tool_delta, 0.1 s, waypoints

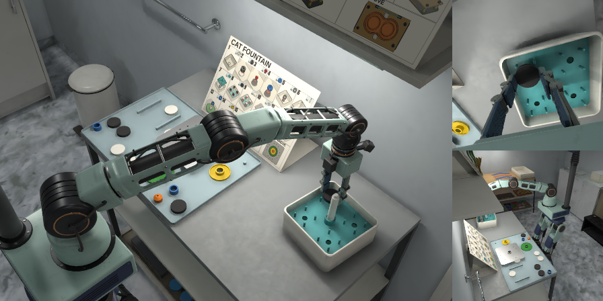R 303 1097 887, 0 100 0, 57 0 -82, 47. Base. Camera 1205, -1 72 69, 100 1 0

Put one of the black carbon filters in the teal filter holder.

R500500507500501500491 B500500500
